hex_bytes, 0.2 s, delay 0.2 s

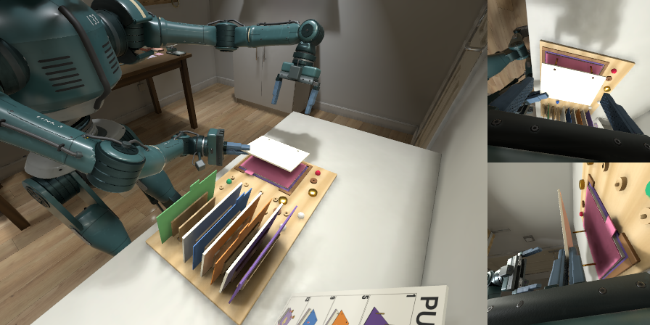R -3 435 597, 100 8 -5, -9 99 -10, 4. L 144 330 692, -24 92 -30, 79 1 -61, 110. Base. Camera 522, -2 63 77, 100 2 0

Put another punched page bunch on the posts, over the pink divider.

7FE833809800800800FFA800800800800800800000800800800
